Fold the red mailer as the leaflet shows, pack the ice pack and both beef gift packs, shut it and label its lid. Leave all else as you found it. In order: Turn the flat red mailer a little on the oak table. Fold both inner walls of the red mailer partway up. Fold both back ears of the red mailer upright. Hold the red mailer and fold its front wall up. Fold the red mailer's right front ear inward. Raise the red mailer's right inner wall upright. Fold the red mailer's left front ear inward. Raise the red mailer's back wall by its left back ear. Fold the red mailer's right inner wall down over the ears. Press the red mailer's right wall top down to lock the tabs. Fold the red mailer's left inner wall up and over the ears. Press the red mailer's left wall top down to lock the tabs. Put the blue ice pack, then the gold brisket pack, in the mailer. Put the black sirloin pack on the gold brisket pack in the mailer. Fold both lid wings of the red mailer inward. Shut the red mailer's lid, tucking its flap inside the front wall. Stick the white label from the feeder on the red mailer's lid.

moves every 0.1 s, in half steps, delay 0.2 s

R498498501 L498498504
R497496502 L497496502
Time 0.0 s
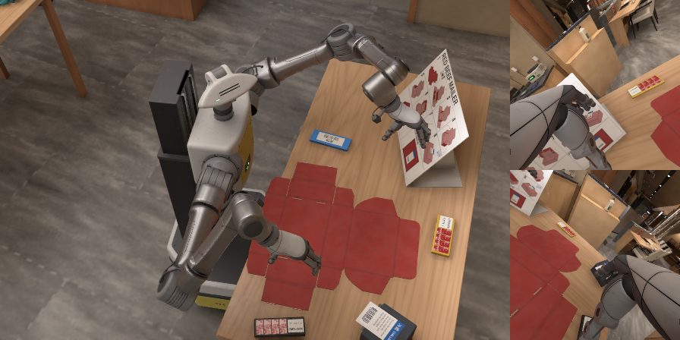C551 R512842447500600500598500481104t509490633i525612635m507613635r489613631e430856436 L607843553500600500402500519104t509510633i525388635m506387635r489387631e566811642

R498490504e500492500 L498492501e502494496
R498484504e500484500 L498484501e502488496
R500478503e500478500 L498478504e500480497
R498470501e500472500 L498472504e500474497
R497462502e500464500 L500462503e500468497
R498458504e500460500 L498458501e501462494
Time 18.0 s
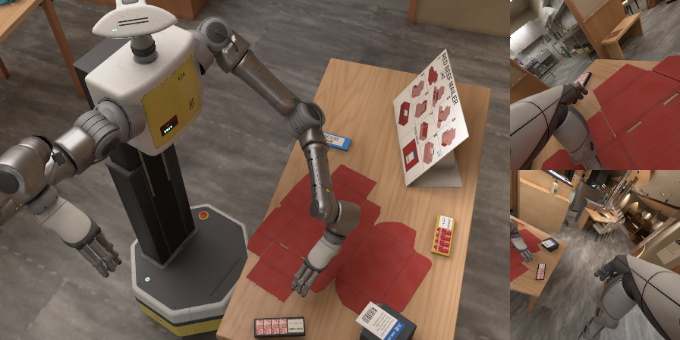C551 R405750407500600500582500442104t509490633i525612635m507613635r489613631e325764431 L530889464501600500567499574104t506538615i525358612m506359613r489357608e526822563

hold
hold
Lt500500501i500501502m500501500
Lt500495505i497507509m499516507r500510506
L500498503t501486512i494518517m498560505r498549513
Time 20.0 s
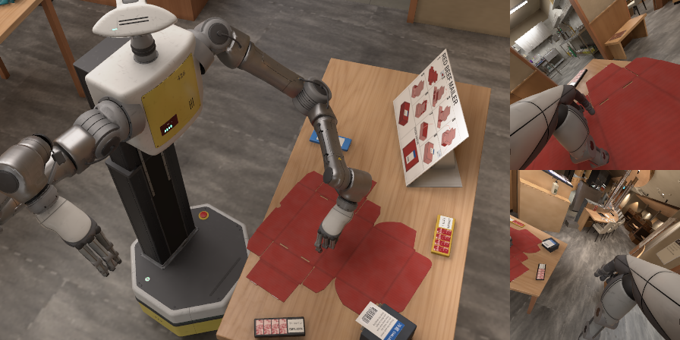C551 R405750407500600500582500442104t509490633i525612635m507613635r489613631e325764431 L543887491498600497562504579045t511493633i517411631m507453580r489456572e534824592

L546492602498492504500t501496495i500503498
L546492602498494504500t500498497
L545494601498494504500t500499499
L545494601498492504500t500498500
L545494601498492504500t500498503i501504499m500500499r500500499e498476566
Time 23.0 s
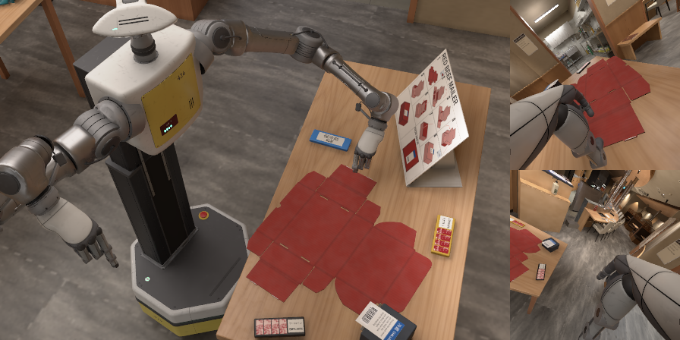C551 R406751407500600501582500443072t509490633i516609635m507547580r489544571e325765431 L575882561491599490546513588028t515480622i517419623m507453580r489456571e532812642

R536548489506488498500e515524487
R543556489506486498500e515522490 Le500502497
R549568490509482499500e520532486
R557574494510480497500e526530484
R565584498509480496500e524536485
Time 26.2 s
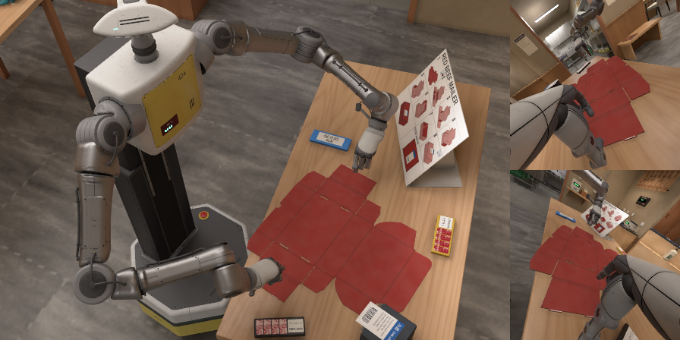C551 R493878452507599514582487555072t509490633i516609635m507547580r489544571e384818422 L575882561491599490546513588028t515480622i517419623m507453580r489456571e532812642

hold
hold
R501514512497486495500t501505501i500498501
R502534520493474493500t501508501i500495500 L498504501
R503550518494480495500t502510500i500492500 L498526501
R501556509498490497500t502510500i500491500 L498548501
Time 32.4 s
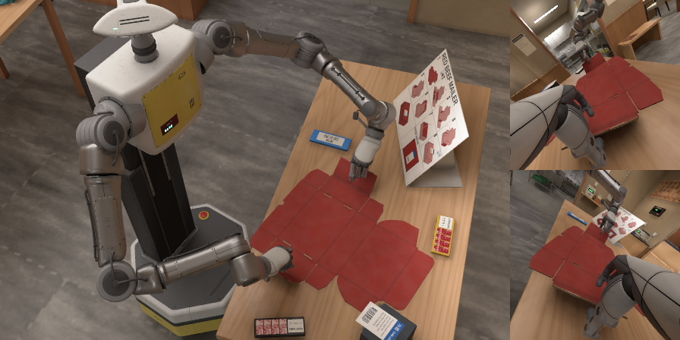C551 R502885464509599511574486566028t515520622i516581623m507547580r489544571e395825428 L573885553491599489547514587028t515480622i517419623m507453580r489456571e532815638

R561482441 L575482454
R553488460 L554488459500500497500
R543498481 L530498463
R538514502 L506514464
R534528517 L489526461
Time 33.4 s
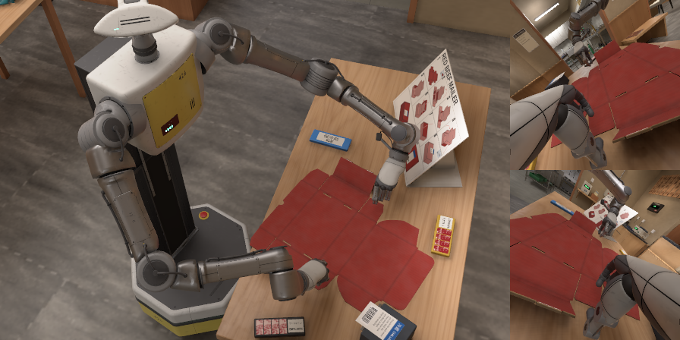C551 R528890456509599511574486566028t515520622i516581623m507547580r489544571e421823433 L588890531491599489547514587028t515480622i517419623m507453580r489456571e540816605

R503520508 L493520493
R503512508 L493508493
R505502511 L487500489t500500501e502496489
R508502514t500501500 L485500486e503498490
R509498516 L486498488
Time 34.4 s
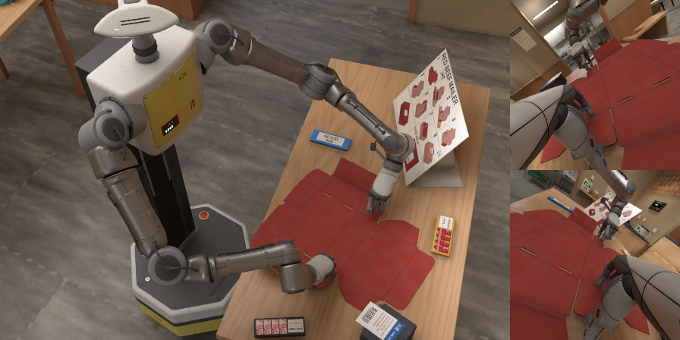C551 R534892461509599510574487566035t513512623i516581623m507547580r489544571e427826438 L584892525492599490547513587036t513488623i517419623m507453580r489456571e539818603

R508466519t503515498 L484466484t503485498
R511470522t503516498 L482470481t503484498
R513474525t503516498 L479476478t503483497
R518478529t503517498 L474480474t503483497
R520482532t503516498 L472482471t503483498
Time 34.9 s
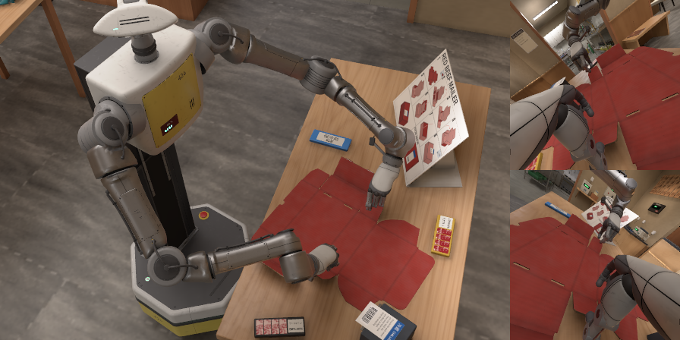C551 R536882464509599510574487566033t514515622i516581623m507547580r489544571e428823436 L582882522492599490547512587034t514486623i517419623m507453580r489456571e540816607

R520490535t503515499e523496511 L471490469t503485499
R520498535t500504501i500498500 L471498469498500504500t500496502i500502500
R519508533505502497500t499496503i501495500 L473510473493500505500t499504503i500505500
R517520530510502493500t499496503i501494500 L474520477490500507500t499504503i501506500
R514530530511500492500t500499503i501495500 L475528479490500510500t499502504
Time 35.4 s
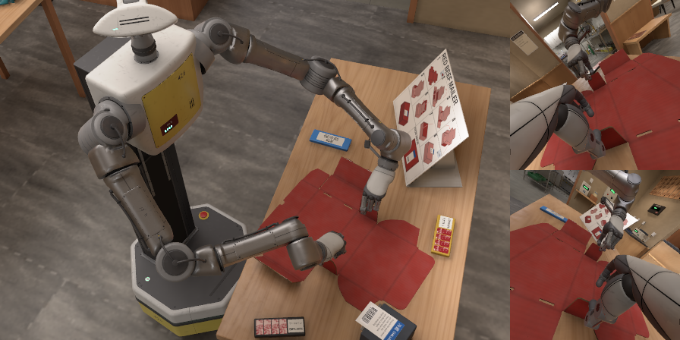C551 R542878472509599511574486566016t517532619i517580623m507547580r489544571e434820438 L576878514491599489547514587015t517468619i517420623m507453580r489456571e540816606

R514536530511500492500t499499504i500495500 L475528476490500510500t499504502i500505500
R517526527510500490500t499497502i500495500 L474522474489500508500i500504500
R513524525509500491500t500501500i500499499 L475524479489500505500t500502500i501505500
R509528523507500493500t500504499i500497499m500500498r500500498 L479528481493500505500t500494500i500503499m500500499
R508530519505500494500t501506499i501495499m500500497r500500497 L483530483495500503500t500493499i500503498m500500498r500500498e491510467
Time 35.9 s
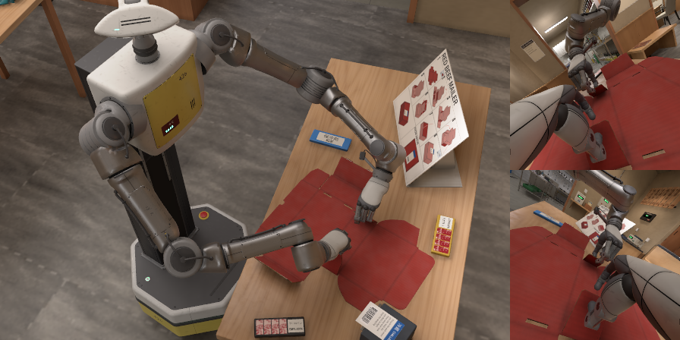C551 R547885480516597520572475564013t516530622i518572624m507547580r489544571e436826444 L569885507484597480546525585016t516473622i518428623m507453580r489456571e537822602

R509528513t501506499i501495499m500500497r500500497 L488530487t501492499i501503498m500500497r500500497e493506473
R506524508t500506499i501495499m500500497r500500497 L491524491t500494499i500504499m500500497r500500497
R501512504t499496501i499502501m500500502r500500503 L492512496t500495499i501505499m500500497r500500497
Rt499494502 Lt499504501i499498502m500500502r500501503
Rt498493502 Lt499506502m500501504
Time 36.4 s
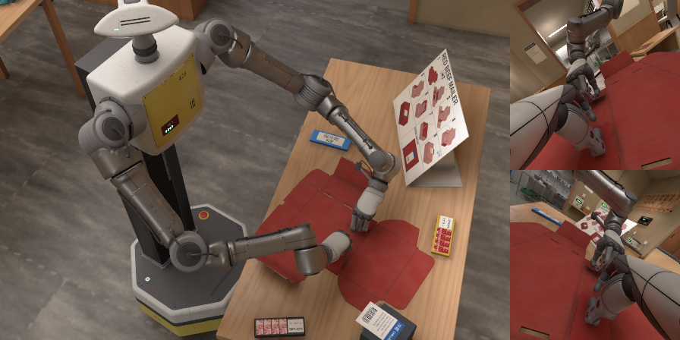C551 R550892484519595523571471564003t518537621i519566622m507547576r489544568e439830451 L566892503481596477545529584005t517464621i519433621m507453577r489456568e534825596

R494494499t499495501m500501502 L500494503t499507502
R491478491 L506478508m499500502
R485460486498500501500t500496500i500502500 L510460515502498499500t499505501i500498500
R477454485495502503500t499493500i499505500 L507452524505498497500t498508501i499494500m500499500
R467456489493502507500t498490500i499508500 L500456532508498494500t498511500i499491500
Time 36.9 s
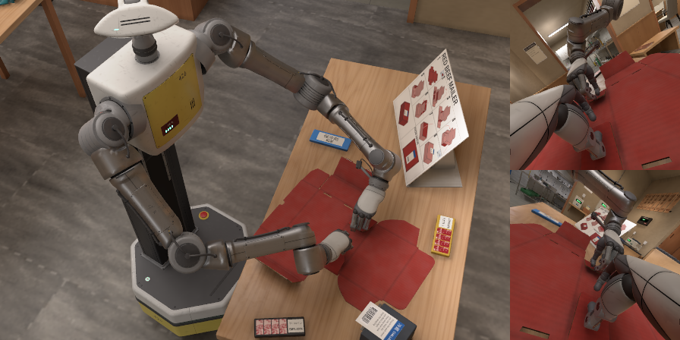C551 R549889483519596523572471563013t516529623i518570623m507547580r489544572e439829450 L567890505482596478545528585012t516470622i518431623m507454580r489457571e535825597

R458458503495504506500t499490500i499509500 L485458538507496495500t499509499i499490500
R451458518496506505500t499496500 L469458542506494498500t499504499i499494500
R445460527498508504500t500500499 L460458543504492499500t500500499
R450462526498508504500 L460460541504492499500t500499500
R467476516t500501500 L474476526
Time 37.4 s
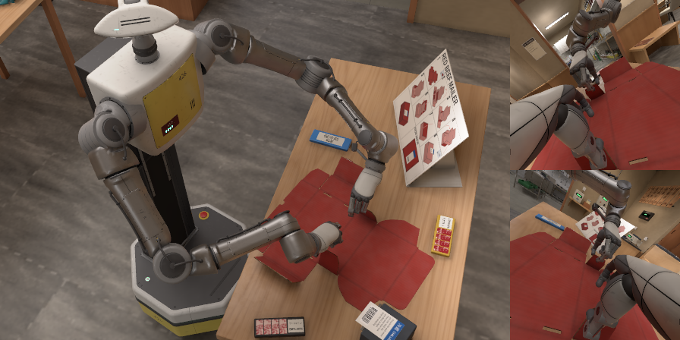C551 R539878483514597517576478562029t514518623i517581624m507547580r489544572e429827441 L564878514486598483542521588029t514481622i517419623m507453580r489457571e537821613

L491492509
hold
hold
hold
hold
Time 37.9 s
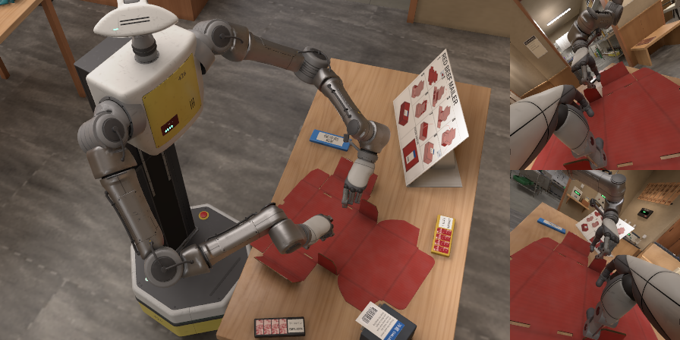C551 R534874485513598516578480560028t515520622i517581624m507547580r489544572e424829439 L561874519487598484540520589028t515480622i517419623m507453580r489457571e536819623

Li500499501
L497498500t499504505i501492507m499500510r500500504
Lt497514511i502481511m498491531r500499524
Lt495524510i505477509m499462549r498474552
Lt496524505i507480504m500439541r498446553
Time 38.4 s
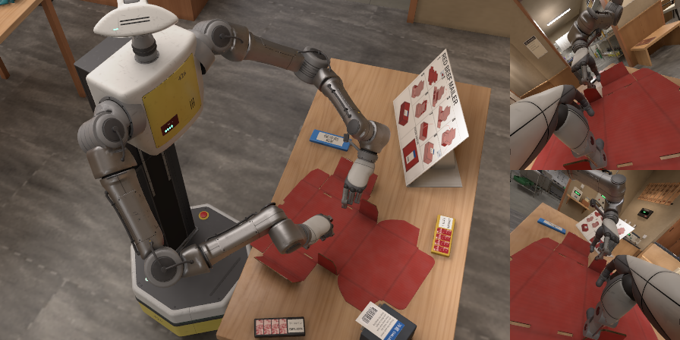C551 R534874486513598516577479560028t515520622i517581624m507547580r489544572e424829439 L560874519487598484540520589034t514483626i517413629m506453587r489458574e536819623

Li506489500m502447520r499434531
Lr502463508
Lm501490500r502482498
Lt500501500m500497500r501492498
R491500509501508502500
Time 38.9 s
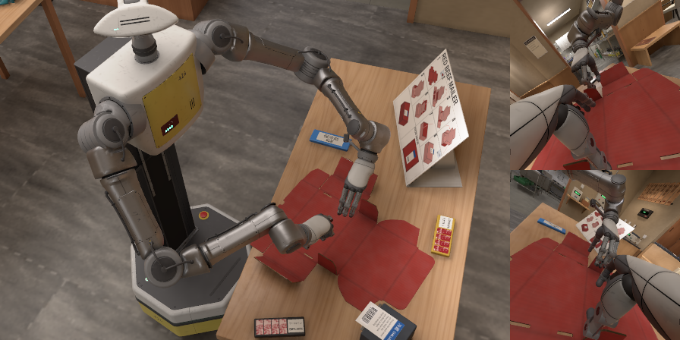C551 R534874486513598516577479560028t515520622i517581624m507547580r489544572e424829439 L560874519487598484540520589104t509509633i525388635m507389635r488394633e536819623

R478500528501522504500
R467500540501532504500 L493500497502500499500t500497501i500506501m500503500r500504500
R465500544500536503500 L487506492504502495500t501494501i500509501m500506500r500508500e505496487
R467502543499536506500 L482512488507504493500t501491501i500511501m500509500r500511500
R470502544499536506500 L482516488509504491500t502490500i500510500m500510500r500511500
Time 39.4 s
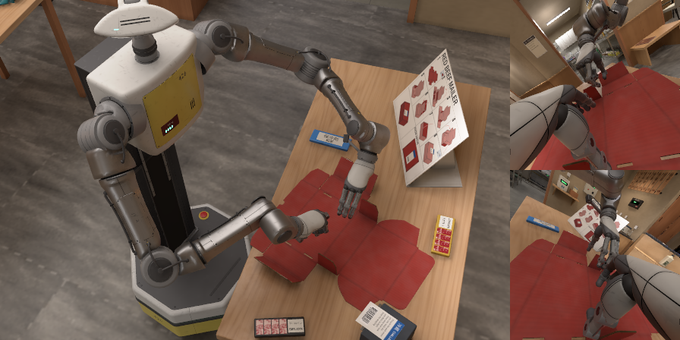C551 R529874492513598515587482545028t515520622i517581624m507547580r489544572e419835443 L560875518487598485540519589102t509509634i525392636m507389635r489390631e536819622

R468504545501538504500 L481518487508504494500t501491500i500503500m500510500r500505500
R468506545501538504500 L482516486508504494500t500498500i500502500m500505500r500504500
R468508545499536506500 L481516487509504491500t500498500i500501500m500503500
R468510545499536506500 L480518485509502491500t500495500i500503500
R470512544500536503500e484534570 L480520485507502493500t500502500i500499500
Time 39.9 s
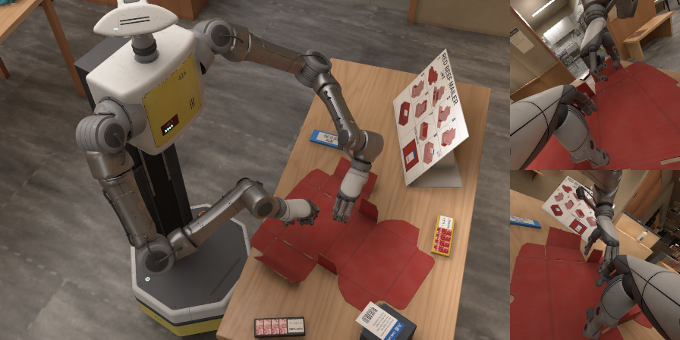C551 R521876503513599511598486512028t515520622i517581624m507547580r489544572e411851461 L556880515493600493545509589079t511497634i525402636m507402635r489402631e536819619

R471514543499536498500e487520547 L481522487507504493500t500500499i500500499
R469518542499536498500e492512530 L485524489507504493500t500494500i500503500m500502500
R470522541499536498500e491514543 L490528493t501481499i500510500m500506499
R473524541499536498500e485520565 L493530497t500501500i500499500m500500499
R473522544500536497500e481522580 L494532499i500496500m500498500
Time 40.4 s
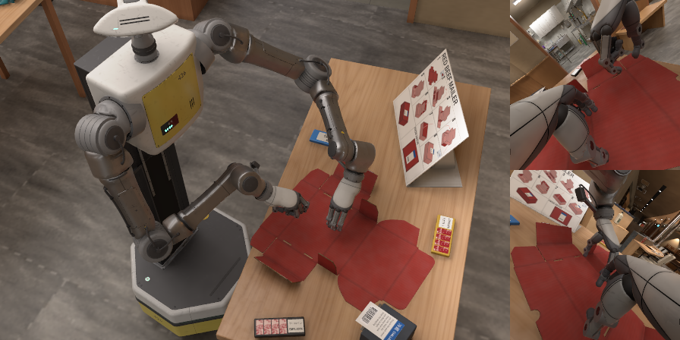C551 R514880514515599506597487478028t515520622i517581624m507547580r489544572e407859477 L552886512500600500548500588070t512491634i524405636m507404635r489403631e536821614

R473524544499538496500e481518583 L496532501
R471528543498538497500 L497530500
R476532535499532498500 L497526500
R487542519502526499500 L498526501m500498501
R497544507503516500500
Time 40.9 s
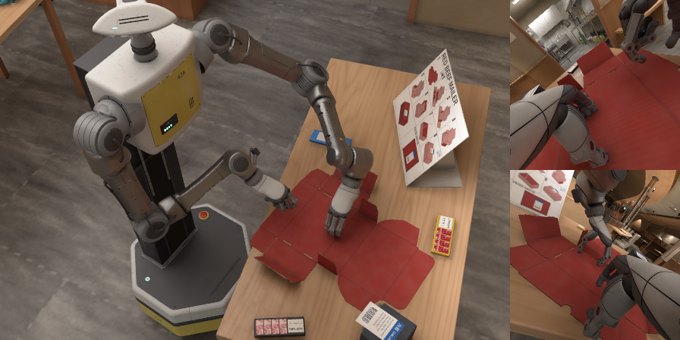C551 R506887526519598500583484446028t515520622i517581624m507547580r489544572e401864498 L551892512500600499548501588073t511495634i525405636m507405635r489403631e534824611

R502536499501508502500 L500526503503500500500i500498500m500497501
R502522496 Li500497500
R500510497 Lt500499500m500496501
hold
Li500496499m499496501
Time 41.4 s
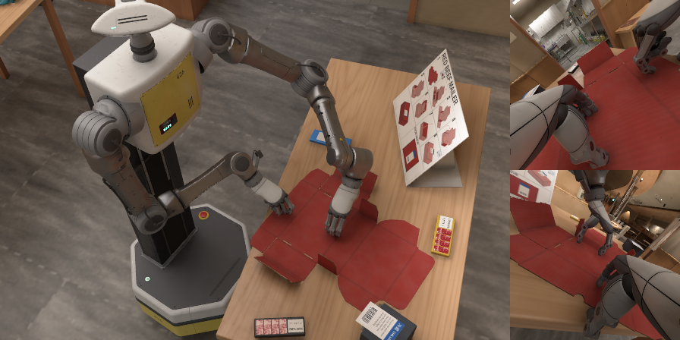C551 R506895527519598498576484437028t515520622i517581624m507547580r489544572e399864505 L551892512500600499547501588074t511495634i525405636m507405635r489403631e534825611

Lm499495501
R504502495 Lt500499501i500496500
R512500489 Lm499495502
R518500484e514498485
R519500482 L498526501m499494502
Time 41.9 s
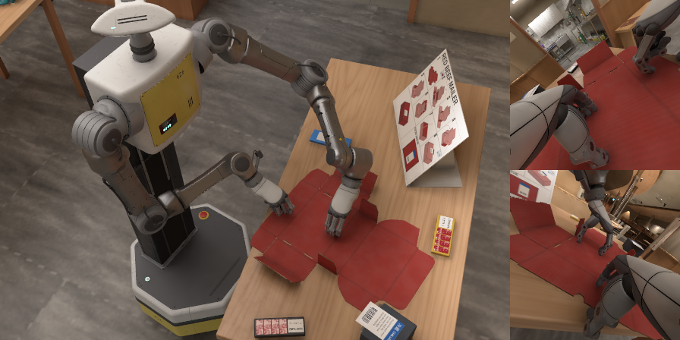C551 R506895527519598498576484437028t515520622i517581624m507547580r489544572e399864505 L551893512500600500547500588074t511495634i525403635m507405634r489403631e534825611

R514498485
R509496489t501504500
R504492492t501507500
R504488495t502509500 Li501499500
R504484495t502510499 Lm500493502
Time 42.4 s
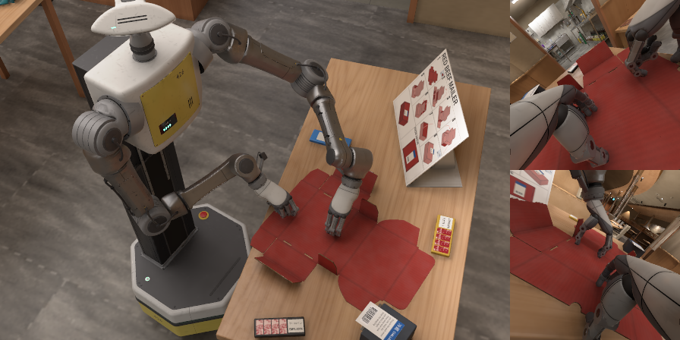C551 R509894525518598499576485437035t514514623i517581624m507547580r489544572e402864503 L552892512501600499547500588074t511494634i525403635m506404635r489403631e534825611

R505480494t502511499
R507478493t502512498
R511476492t503513498
R511476492t501506499 Lt500501500i500501500m500492502
R509476491t500497500
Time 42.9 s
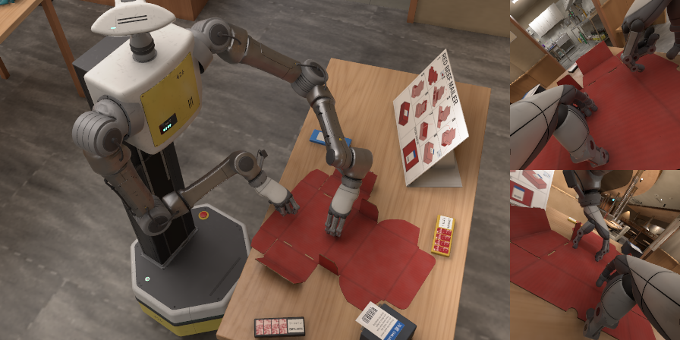C551 R510890524519598498576484437026t515522622i517581624m507547580r489544572e403864504 L552892512501600499547500588075t511494634i525402635m506405635r489403631e534825611

R510476490t499495500
R513476488t499496500 Lm501491503
R515478487e519496489
R515482487 Li500502501
R507484493 Li500501500
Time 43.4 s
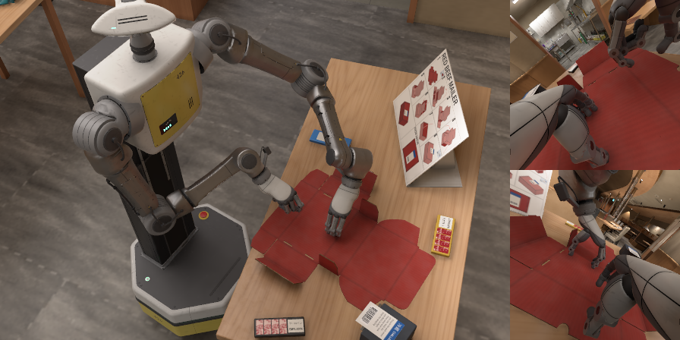C551 R513884521519598499576484437027t515521622i517581624m507547580r489544572e407863503 L552892511501600499547500588075t511495634i525403635m506405635r489403631e534825611

R487486509 Lm501490502
R471496521
R463512527
R467528523 Lm501489502
R479540515
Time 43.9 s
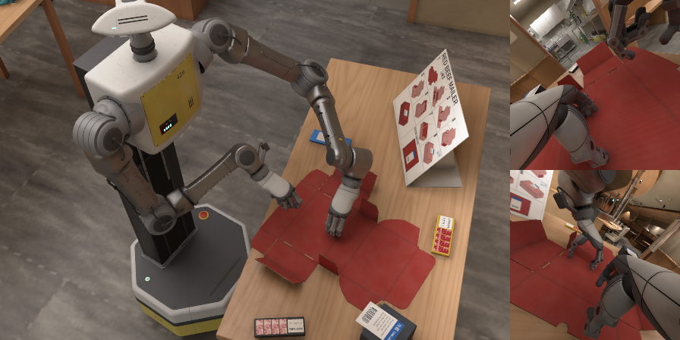C551 R510881523519598498576484437027t515521622i517581624m507547580r489544572e407863504 L552892512501600499547501588074t511494634i525404635m506405635r489403631e534825611

R486546508e481504494
R489548505e483502490
R492540503 Lm500489502
R497520502 Lm500488502
hold
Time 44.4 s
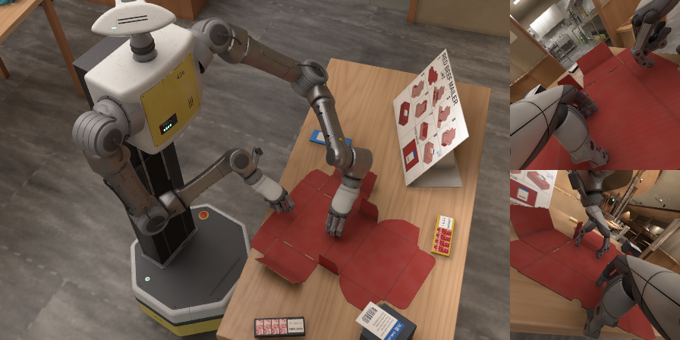C551 R505892527519598498576484437027t515521622i517581624m507547580r489544572e400864504 L552892512501600499547501588074t511494634i525404635m507404635r489403631e534825611

hold
Lt500501499
hold
R500500497 Lm501487502
R502500496
Lt500501501
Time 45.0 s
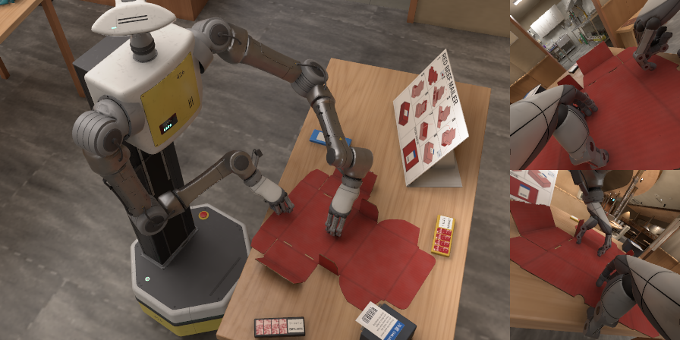C551 R505894527519598498576484437027t515521622i517581624m507547580r489544572e400864504 L552892512500600498547501588074t511494633i525404635m506404635r489403631e534825611

hold
hold
R501504494500498500500
R503506490500496500500 Lm500487501
R503510490
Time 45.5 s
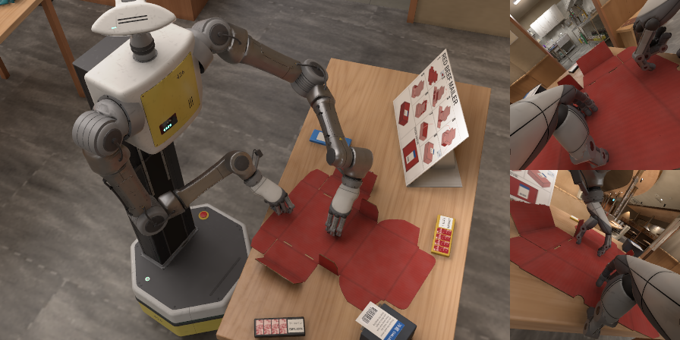C551 R506894527519598498577484438027t515521622i517581624m507547580r489544572e400864504 L552892512501600499547501588074t511494634i525404635m507404635r489403631e534825611

R501512494
R500508497 Lt500502501
Rt500499501
Lt500503500
Lm501487502
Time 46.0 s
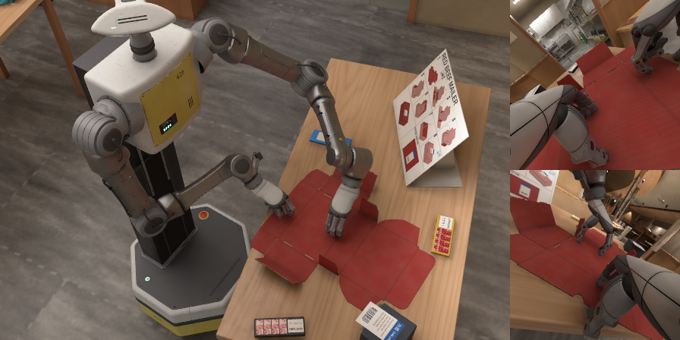C551 R506895526519598499578484439027t515521621i517581624m507547580r489544572e399864503 L552892512501600499547500588074t511494634i525404635m506403635r489403631e534825611

Li499499500
hold
Rt500498501 Lm501488502
R507504493
R515504487 Li501500500
R518504484t500499502 Lm501489502
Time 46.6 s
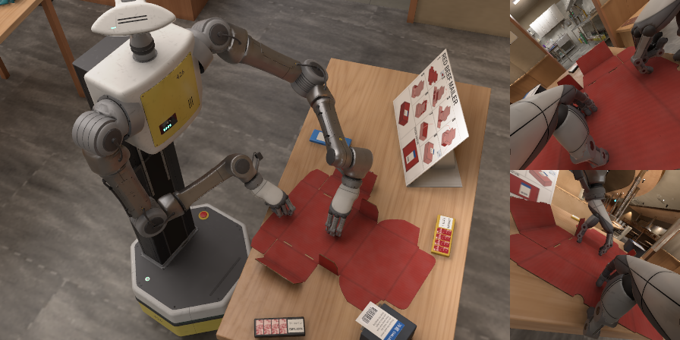C551 R506895526519598499578485439027t515521622i517581624m507547580r489544572e399864503 L552892512501600499547501588075t511494634i524403635m506403635r489403631e534825611

R517504486 Lt499503500
R511500487t501503501
R506498491t501507501
R504494492t502510500
R503488493t502512499
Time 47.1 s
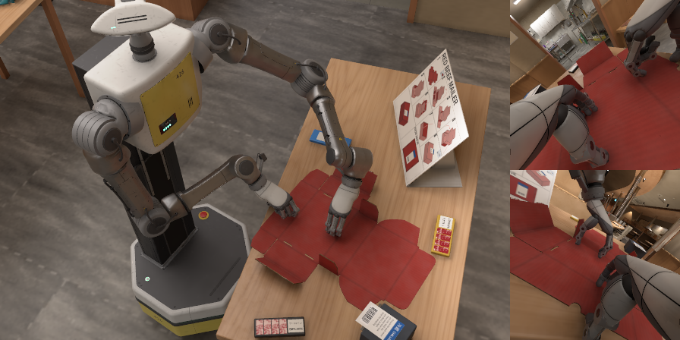C551 R509894524518598499578485439036t513512623i517581624m507547580r489544572e402864502 L552892512501600499547501588075t511494634i525403635m506403635r489403631e534825611

R504484492t502513498 Lt499504500
R507480493t503514498 Lm501490501
R510478490t503516497e513498491
R512476489t503517497
R515476490
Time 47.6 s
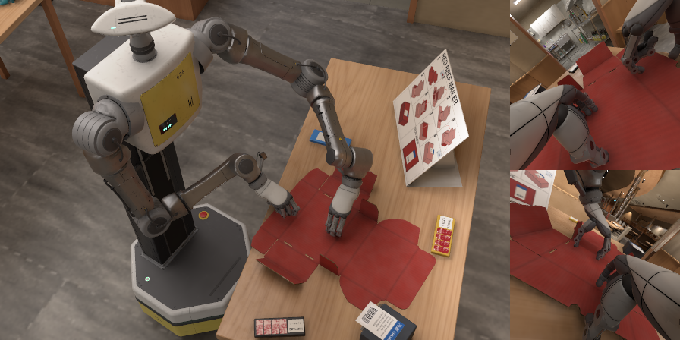C551 R510891523519598499578485439036t513512624i517581624m507547580r489544572e403864502 L552892511501600499547501588075t511494634i525403635m506402635r489403631e534825611

R511476492t500498500 Lm501492502
R510476490t499493501
R513478488t499493501 Lm502492502
R517480486 Lm502493502
R513482488
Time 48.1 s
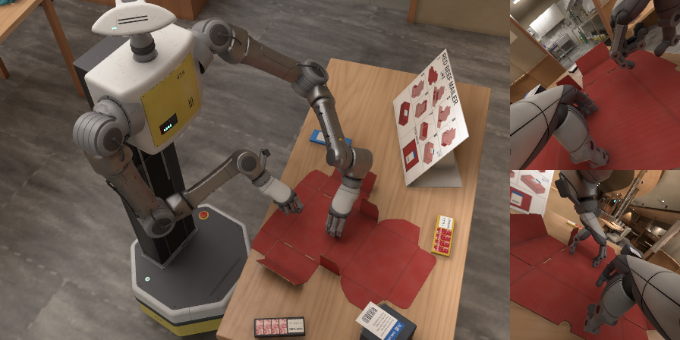C551 R513885521519598499578484439024t515524622i517581624m507547580r489544572e407863501 L552892511501600499547501588076t511495634i525403635m506402635r489403631e534825611

R495486503t500499500
R476490517 Lm502493502
R464504526e473506507
R464522526e469506505 Lm502494502
R474536519e471506504
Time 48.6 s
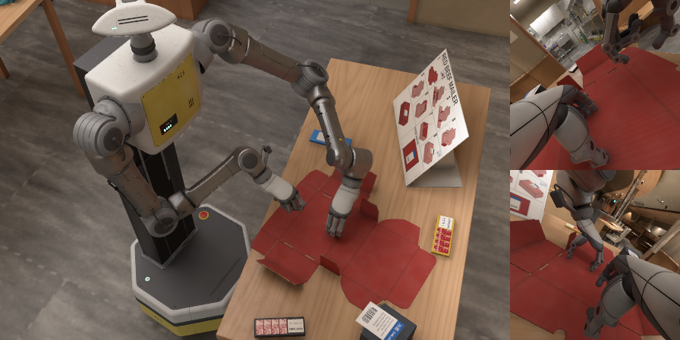C551 R513881521519598499578484439028t515520622i517581624m507547580r489544572e408863502 L552892511501600499546501589076t511495634i525403635m506402635r489403631e534825611

R483546510e476506500
R487548507e479504498 Lm502495502
R489546505e483502497
R494528502
R498510501 Lm502495502
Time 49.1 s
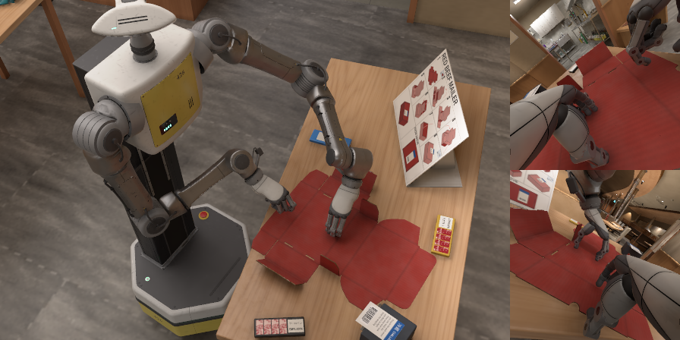C551 R506890525519598498577484439028t515520622i517581624m507547580r489544572e401864503 L552892511501600499546501589076t511495634i525403635m506402635r489403631e534825611

hold
Lt500502500m502496502
R504498502
R517492524500498500500
R534490547e548492515 L496530508
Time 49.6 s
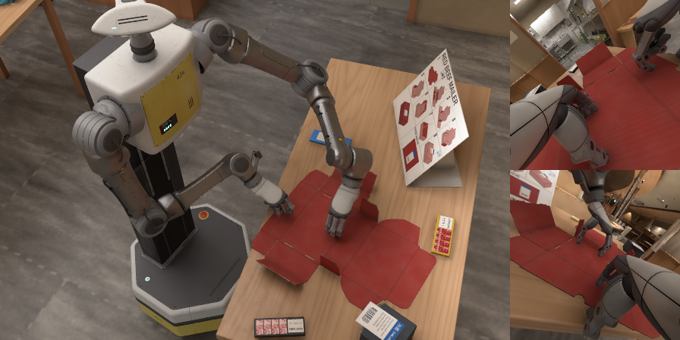C551 R505894526519598499578484439028t515520622i517581624m507547580r489544572e399864502 L552892511501600499546501589076t511495634i525403635m506402635r489403631e534825611

R543496553500498500500e569486497 Lm502496502
R541506544e572482483 L497532507
R526514523e548486481 Lm502497502
R512518503e523494481
R510512490e516496478 Lt500501500
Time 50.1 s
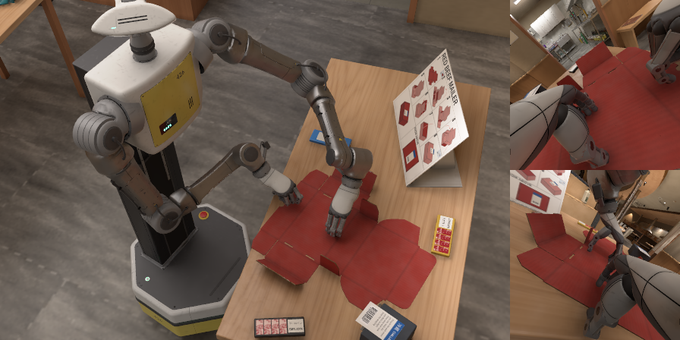C551 R514893537519598498578484440028t515520622i517581624m507547580r489544572e413861503 L552892511501600499546501589076t511495634i525403635m507402635r489403631e534825611

R514504485e520492476
R518504484e520490476
R518504484e519492479 Lm501498502
Re511496485
R506506491t501508501
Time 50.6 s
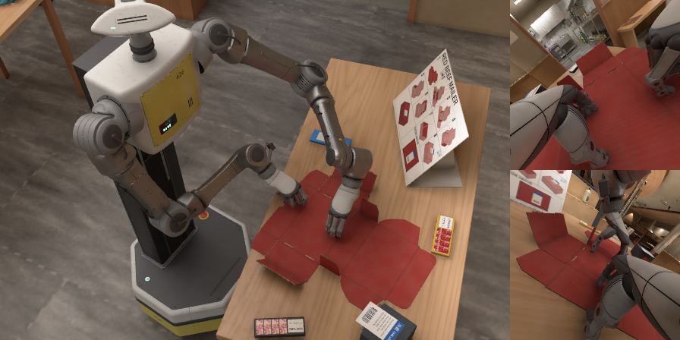C551 R518895536519598499578484440031t514517622i517581624m507547580r489544572e419859498 L552892511501600498546501589076t511495634i525403635m507402635r489403631e534825611

Rt502510501 Lt500500501
Rt502511501
Rt501508501i500498500
R507508490t501506500i501495500 Li500501500m501499501
Rt501510500i501495499m500500499r500500499 Lt500495500i499504500m500501500
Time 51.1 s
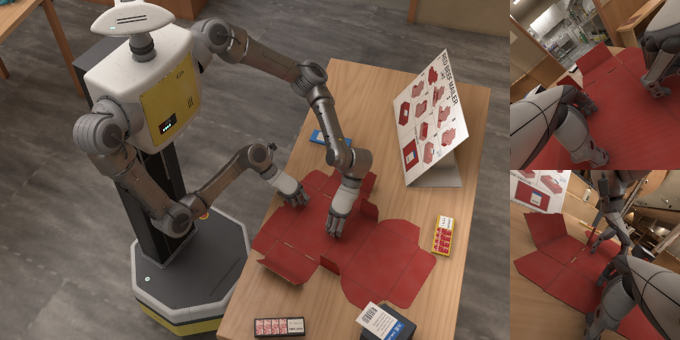C551 R518895535518598500578485440035t514513622i517581624m507547580r489544572e421858496 L552892511501600499547501588076t511495634i525403635m506403635r489403631e534825611

R507508490t501511500m500500498r500500498 Lt500489500i499507500m500503500
R509508489t501512500i500499499m500500497r500500497 Lt501484499i499509500m500505500
Rt501512500 Lt501486500i500508501
R507506490 Lt500488500i500507501
R506502491t502514500i500499500m500500499r500500499 Lt500491500i500505500m501503500
